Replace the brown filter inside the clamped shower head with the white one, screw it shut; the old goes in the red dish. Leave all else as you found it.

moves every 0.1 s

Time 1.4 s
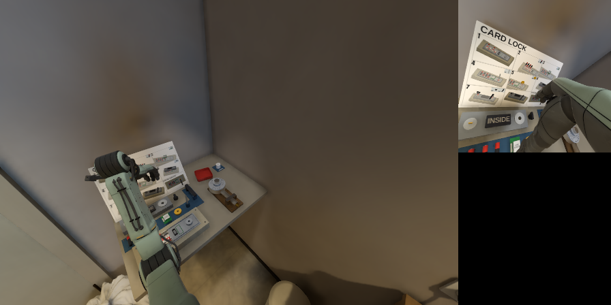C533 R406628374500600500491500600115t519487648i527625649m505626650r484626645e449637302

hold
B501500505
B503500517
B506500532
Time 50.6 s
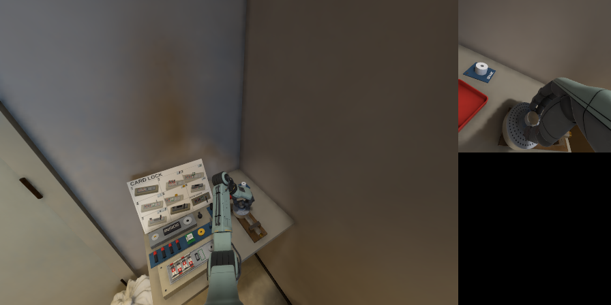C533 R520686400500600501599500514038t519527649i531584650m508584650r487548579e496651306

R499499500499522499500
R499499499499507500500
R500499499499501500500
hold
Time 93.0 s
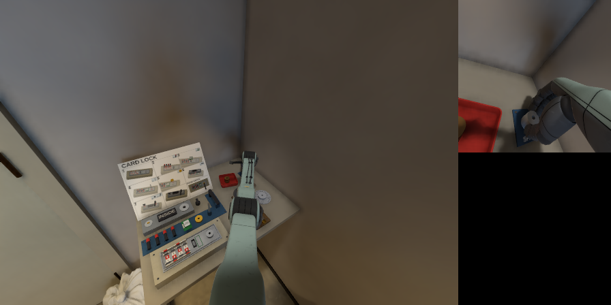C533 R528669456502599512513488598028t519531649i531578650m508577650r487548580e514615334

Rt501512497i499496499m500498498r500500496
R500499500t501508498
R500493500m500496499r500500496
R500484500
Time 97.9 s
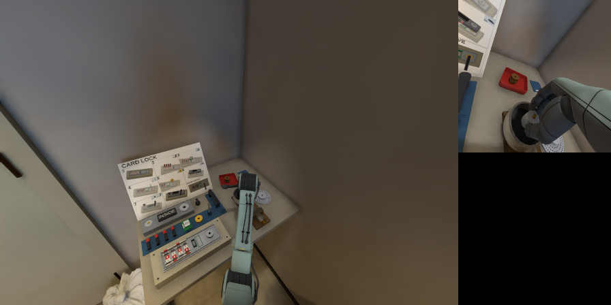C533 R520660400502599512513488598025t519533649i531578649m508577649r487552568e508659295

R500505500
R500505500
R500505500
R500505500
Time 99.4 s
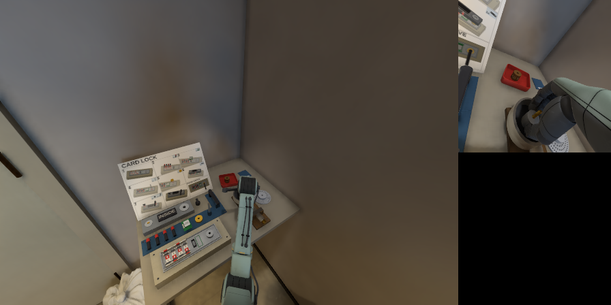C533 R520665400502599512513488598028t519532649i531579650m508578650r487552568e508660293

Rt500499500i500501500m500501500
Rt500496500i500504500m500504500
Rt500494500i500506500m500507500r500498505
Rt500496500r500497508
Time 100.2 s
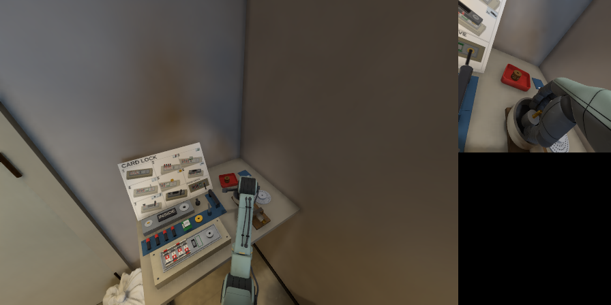C533 R520665400502599512513487598040t519527649i531586650m509585649r487549578e508661292

R500492500m499502501
R500483500m499500501
R500473500499500501500m500499500
R502469501498500501500
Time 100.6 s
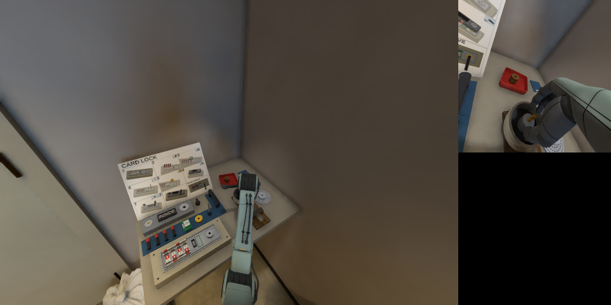C533 R520658400501599512513488598040t519526649i531586650m508586650r487549579e508658296

R508473501497500500500
R518481502497500500500
R533489504497500501500
R543495506497500501500
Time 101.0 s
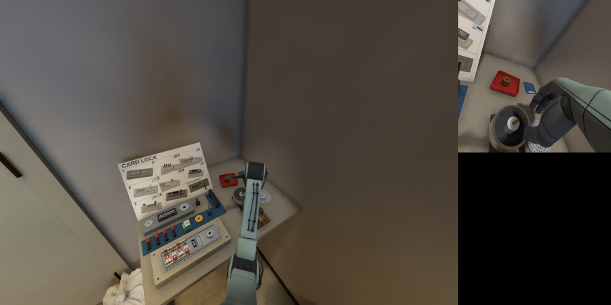C533 R528649401501600508513492599040t519526649i531586650m508586650r487549579e514652304

R547499506497500500500
R544504505498501500500
R534510504498501500500
R522518503498500500500
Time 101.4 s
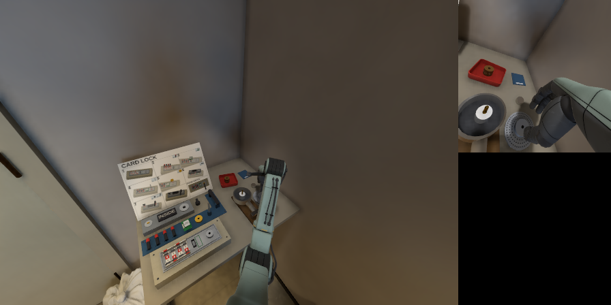C533 R546651403500600503514497599040t519526649i531586650m508586650r487549579e523647307

R510527502498500500500
R503531500
R500525500499500500500
R499516500
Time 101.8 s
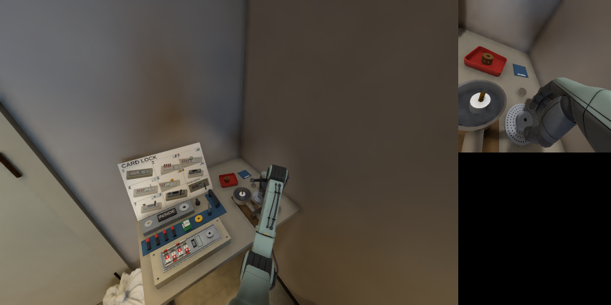C533 R549663403499600500514500599040t519526649i531586650m508586650r487549579e524650304

R499507500
hold
R500500500
hold
hold
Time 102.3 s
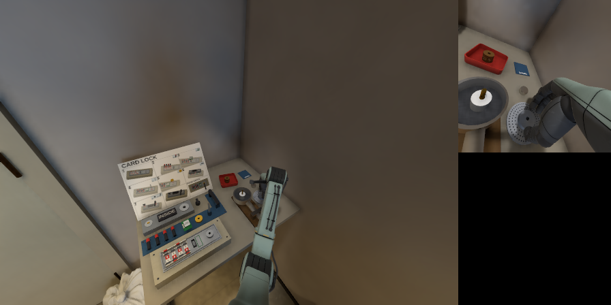C533 R549665403500600500514500599040t519526649i531586650m508586650r487549579e523650303

R500505503t500499500i500501500m500501500
R500511506t500495500i500505500m500505500
R500513505t500493500i500507500m500507500
R500511503500501499500m500506500
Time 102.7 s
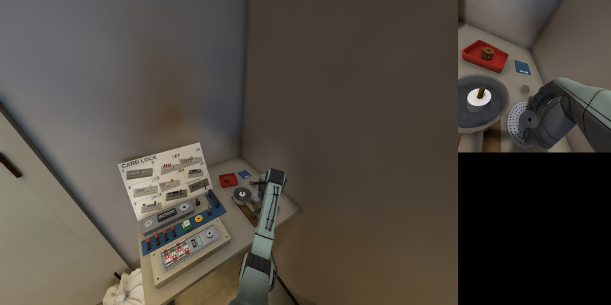C533 R549669405500600500514500599051t519521649i531591650m508591650r487549579e523651303

R499510500
R499509500500500500500
R500505500
hold
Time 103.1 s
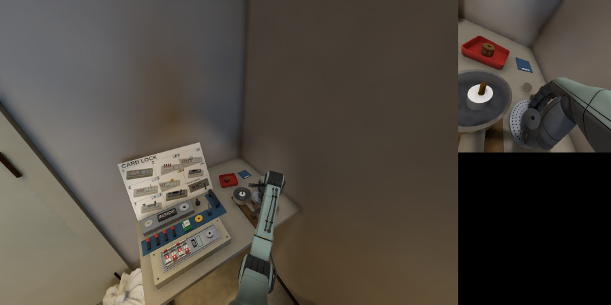C533 R549672405500600500514500599054t519520649i531593650m508593650r487549579e522652302

R500500500
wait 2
Rt501505500i499497500m500497500
Rt501507500i499495500m500495500
hold
Rt500504500i500496500m500495500
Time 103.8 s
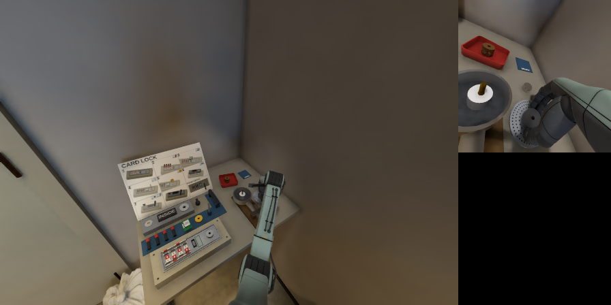C533 R549672405500600500514500599044t520525649i530588650m508589650r487549579e522652302

Rt500503500i500496500m500495500
Rt500499500i500496500m500495500
Ri500501500m500499500
Rt500505499i500499500m500499499
Rt501512498i500497499m500497499r500500497
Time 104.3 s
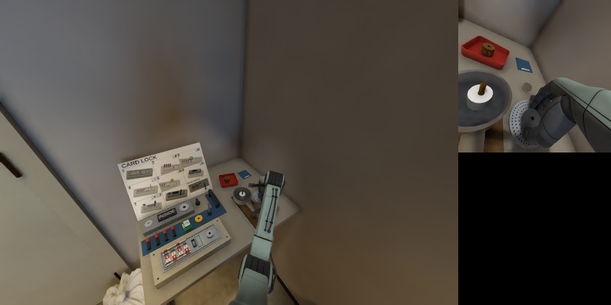C533 R549672405500600500514500599042t520525649i530586650m508586650r487549579e522652302

Rt501514497i500494499m500495498
R500496500r500500496
R500488500t500512498i499494499m499493498r500500497
R500477500r500500497
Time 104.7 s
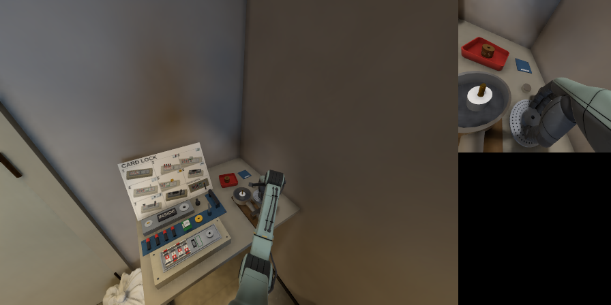C533 R549670405500600500514500599039t520528648i531586650m508586650r487549575e522651303

R500465500r500500497
R500460500r500501497
R499460500
R491467498r500501497
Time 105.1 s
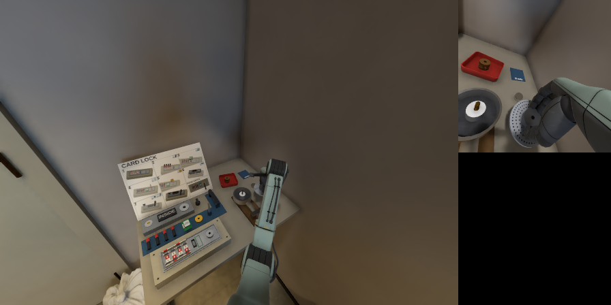C533 R549654405500600501514499599039t520528648i530586650m508585649r487549571e524646308

R478477496
R466487494r500501497
R457495493
R453500492
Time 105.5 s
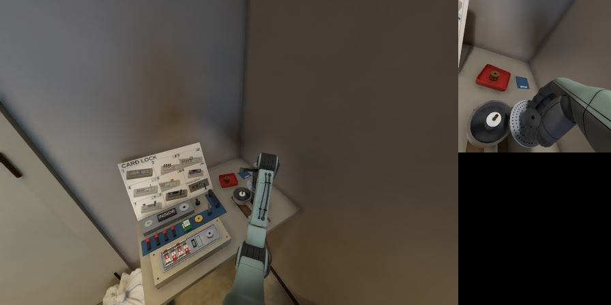C533 R535647403500600501514499599039t520528648i530586650m508585649r487551568e518646310

R455502492r499501499
R465505494
R480509496
R492509498
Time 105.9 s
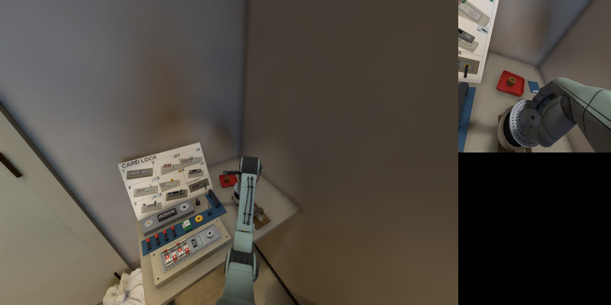C533 R520649400500600500514500599039t520528648i530586650m508585649r486551567e510650307

R498504500
hold
R500500500
hold
R500501500
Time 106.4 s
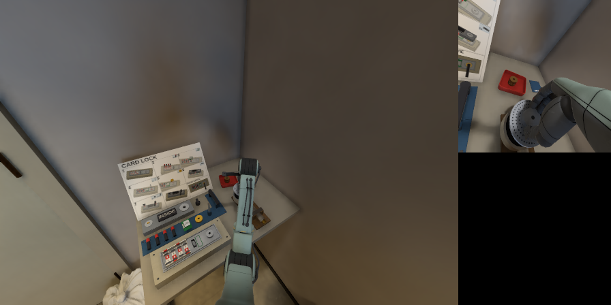C533 R520650400500600500514500599039t520528648i530586650m508585649r486552567e510651306

R500502499
R499503499
R499503499
R500503500
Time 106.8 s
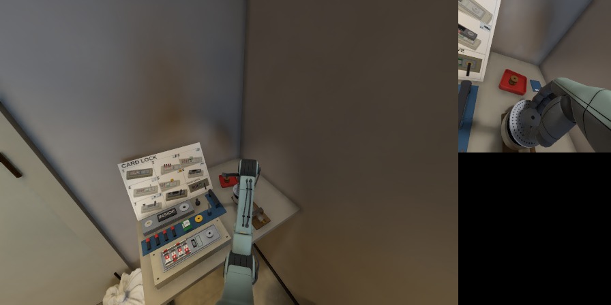C533 R519652400500600500514500599039t520528648i530586650m508585649r486552567e509651306

R500502500
R500503500
R500504500
R500505500
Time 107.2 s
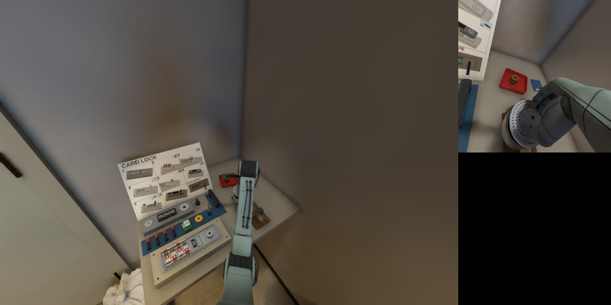C533 R519653400500600500514500599039t520528648i530586650m508585649r486552567e509652305

R500505500
R500505500
R500505500
R500505499
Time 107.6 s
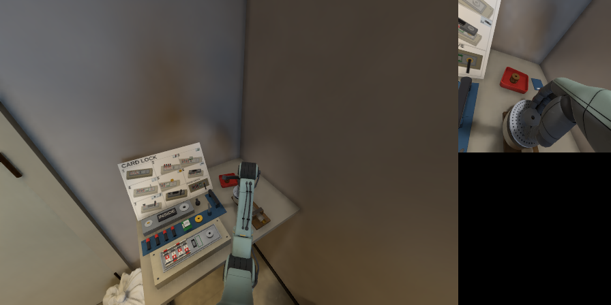C533 R519656400500600500514500599039t520528648i530586650m508585649r486552567e509653304

R500505499
R500505500
R500505500
R500505500
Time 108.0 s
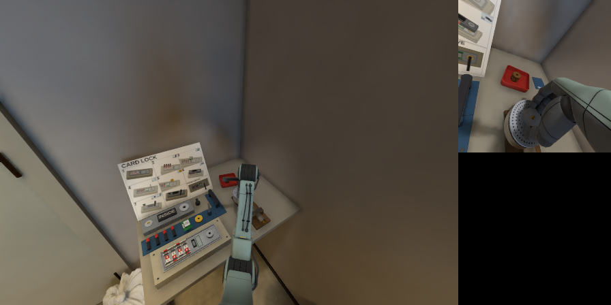C533 R519658400500600500514500599039t520528648i530586650m508585649r486552567e509654302

R500505500
R500504500m501495499
hold
hold
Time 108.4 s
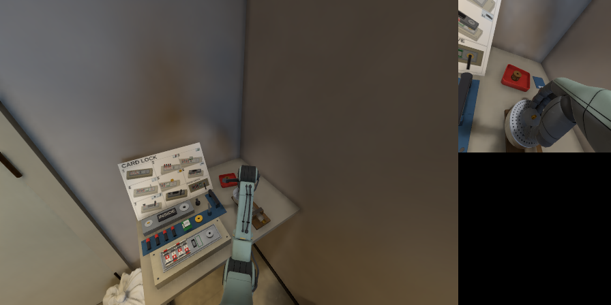C533 R519659400500600500514500599039t520528648i530586650m508586650r486552567e509654302

Rt500506499i500497499m500497499
Rt500499500i499500500m499500500
Ri500501500
Rt500499500i500501500m500501500
Ri500501500m500501500
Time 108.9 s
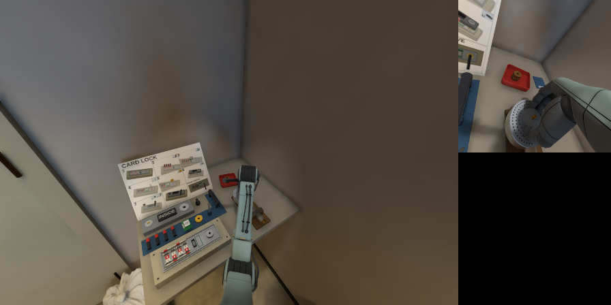C533 R519659400500600500514500599042t519526648i530587650m508587650r486552567e509654302

Rt500499500i500502500m500502500
Rt500497500i500503500m500503500
Ri500503500m500503500
Rt500497500
Rt500497500i500502500m500502500
R500497500
R500491500
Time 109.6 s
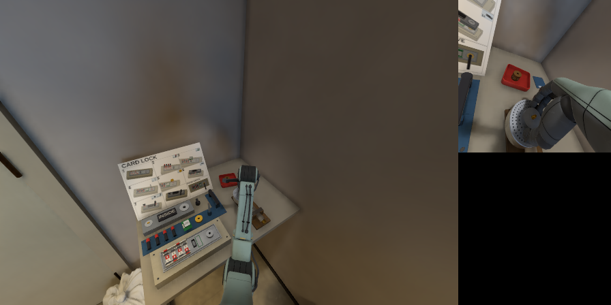C533 R519659400500600500514500599049t519523648i530591650m508591650r486552567e509654302

R500483501500499500500i500499500m500499500r500499503
R501476502500497500500t500501500r500499506
R507477508500495500500r501499506
R515483518500494500500r501499507
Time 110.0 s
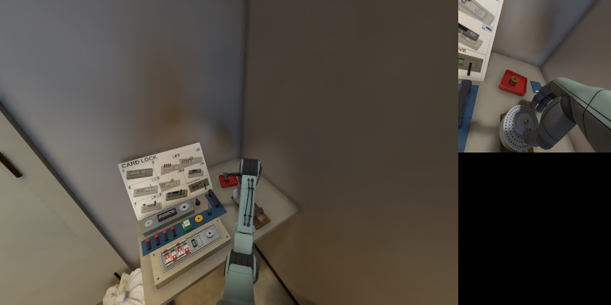C533 R521650401500600500510500600048t519523648i530590650m508590650r486550573e511650307

R523491527500494500500r500499506
R528496534500493500500r500498505
R530500536500492500500r500499503
R530502536501492500500
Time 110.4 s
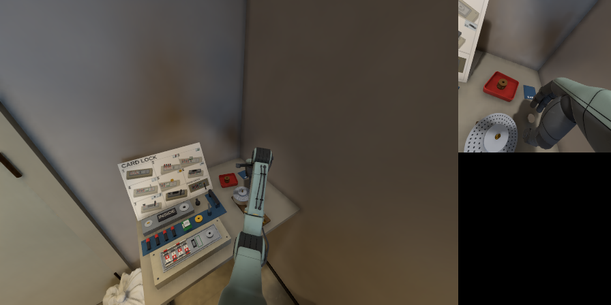C533 R532648415500600499499501600048t519523648i530590650m508590650r486548579e519639317

R525508530501493500500
R517515520501495500500
R509524511502495500500
R503533504502494500500
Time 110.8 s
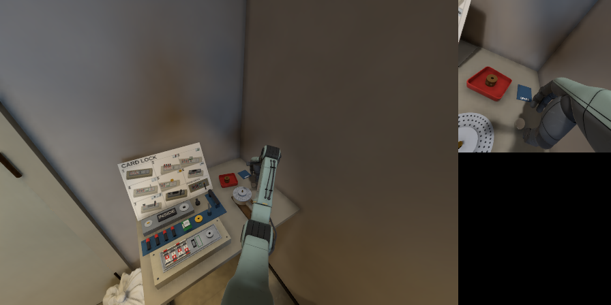C533 R540654425500600499489501599048t519523648i530590650m508590650r487548579e524632321

R501534501501495500500
R500527500501497500500
R500515500501498500500
R499506499
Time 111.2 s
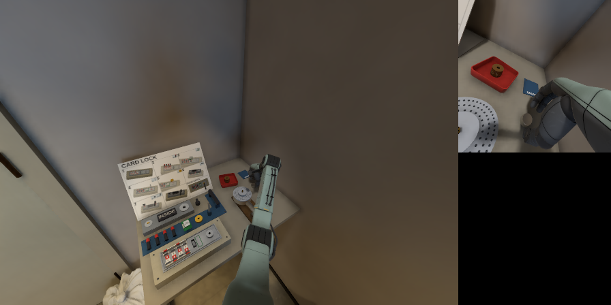C533 R540666425500600500483500599048t519523648i530590650m508590650r487548579e525635318

hold
hold
hold
R499506503t500503500i500497500m500497500
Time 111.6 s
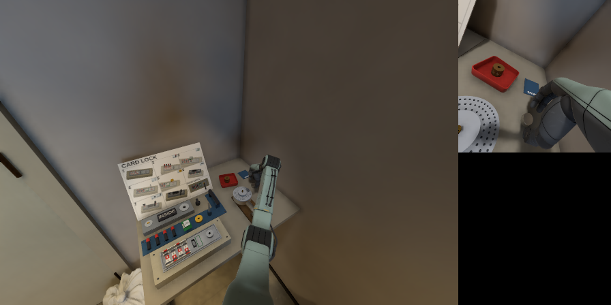C533 R540666425500600500483500599048t519523648i530590650m508590650r487548579e525635318

R499511505t500502500i500499500m500499500
R499512504t500506500i500498500m500497500r500500498
R499511503t500501500i500499500r500500501
R499510501t500502500r500499500
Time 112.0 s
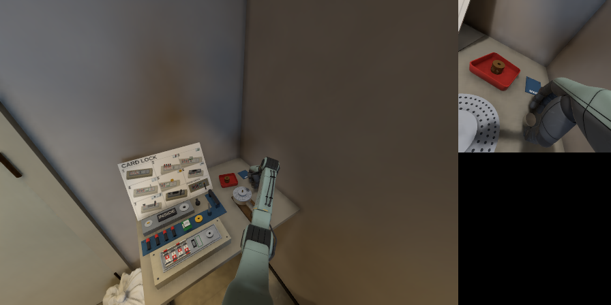C533 R540671427500600500483500599041t520527648i530588650m508587650r487548579e524635319

R500509500t500498500r500500501
R500505499
R500502500
R500500500
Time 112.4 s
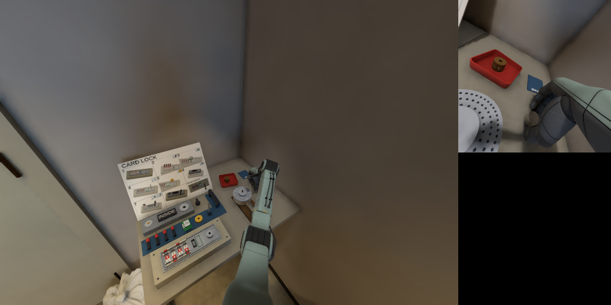C533 R540674427500600500483500599042t519525648i530587650m508586650r487548580e524635318

hold
hold
Rt500503500i500498500m500497500
Rt500504500i500496500m500496500
Rm500496500
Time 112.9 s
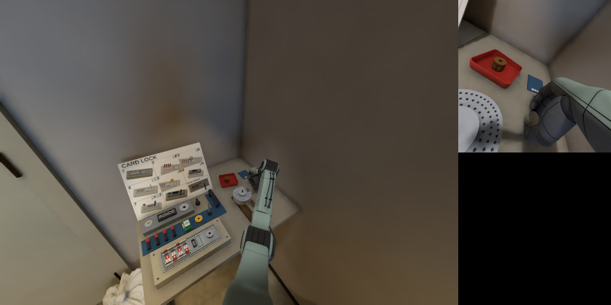C533 R540674427500600500483500599037t520528648i530584650m508583650r487548580e524636318

Rt500504500i500496500m500496500
Ri500496500m500496500
Rt500503500m500496500
Rt500503500i500496500m500496500
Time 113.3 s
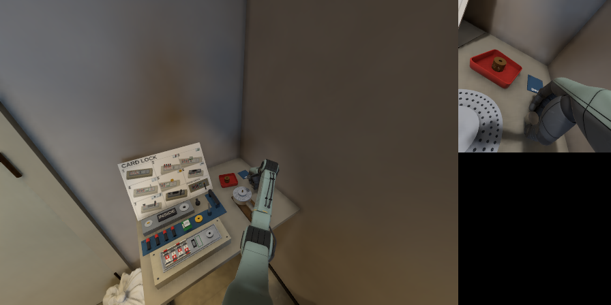C533 R540674427500600500483500599029t520531648i530580650m508579650r487548580e524636318

Rt500503500i500496500m500496500
Rt499500500m501499500
Rt500499500i500496500m500501500
Ri500496500m500501500
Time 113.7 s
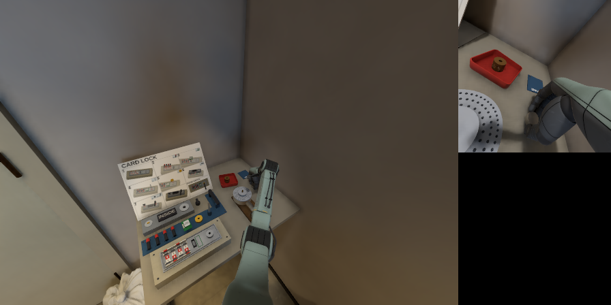C533 R540674427500600500483500599027t519531649i530576650m508578650r487548580e524636318

Rt500503500i500501500m500498500
Rt501508499i500500499m500496499r500500498
Rt501507499r500500496
Ri500498500
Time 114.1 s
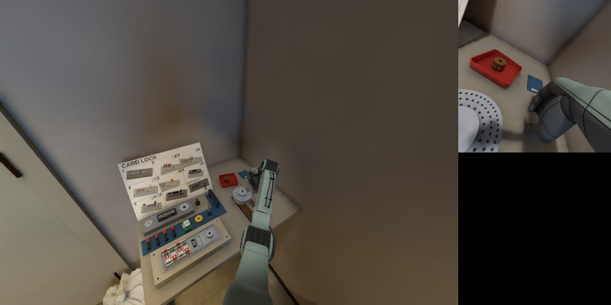C533 R540674427500600500483500599025t520533649i531577649m508577650r487548577e524636318

Rt500506499i500497500r500500496
Rt500507498m500496498r500500497
Rr500500497
Rt500508498i499496499m500495498r500501497
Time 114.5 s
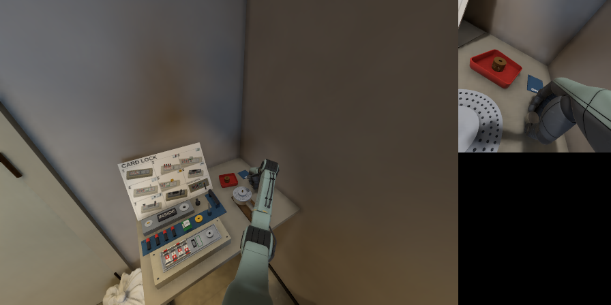C533 R540674427500600500483500599024t520533648i531576650m508577649r487549573e524636318

R500498500m500495499r500501497
R500493500e500492501
R500485500r500501497e500484501
R500479500e500479501
